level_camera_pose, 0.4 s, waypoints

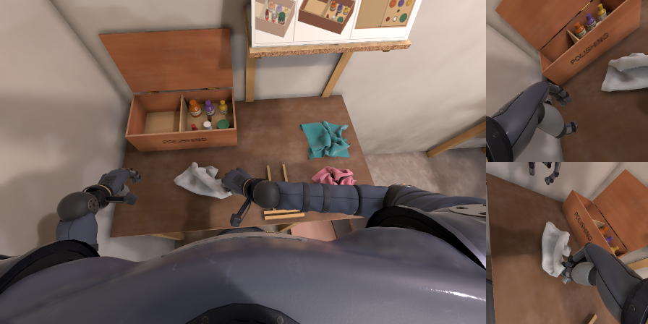R -37 690 201, -6 100 5, -75 -8 66, 0, tips 18 48 124, 26 54 127, 5 39 119, -10 42 56, -22 41 51. L -365 650 195, 0 100 0, 9 0 -100, 41, tips 15 -19 124, 24 -75 126, 6 -75 125, -10 -40 66, -21 -39 59. Base. Head -6 66. Camera 782, 0 91 41, 100 0 0
R491672300494600505425492566000t500500500i500500500m500500500r500500500l500500500 L409662299500600500509500400041t500500500i500500500m500500500r500500500l500500500 B500500500 E500500

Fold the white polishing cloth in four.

R502682292498600502431497573000t504544471i490472486m499491493 Lt500501500
